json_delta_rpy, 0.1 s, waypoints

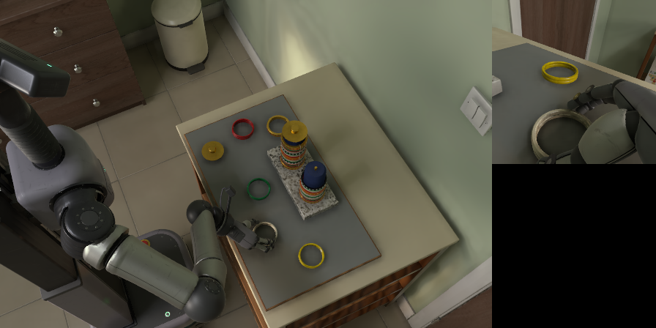R 448 -197 829, 66 9 -74, 20 -98 7, 62, tips 13 2 105, 20 75 106, 5 78 105, -8 33 53. Base. Camera 272 -633 2117, 15 45 -88, 92 -39 -5

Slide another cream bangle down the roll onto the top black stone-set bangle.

{"arm": {"position": {"x": 2.8, "y": 0.5, "z": 16.3}, "grip": 0.59, "thumb": {"thumb_x": -0.2, "thumb_y": 5.4, "thumb_z": 0.4}, "index": {"index_x": 0.0, "index_y": -0.4, "index_z": 0.2}, "middle": {"middle_x": 0.0, "middle_y": -4.7, "middle_z": 0.0}, "ring": {"ring_x": 0.0, "ring_y": 0.0, "ring_z": -1.3}}, "base": {"forward": 0.0, "left": -0.1, "turn_left": 0.0}}
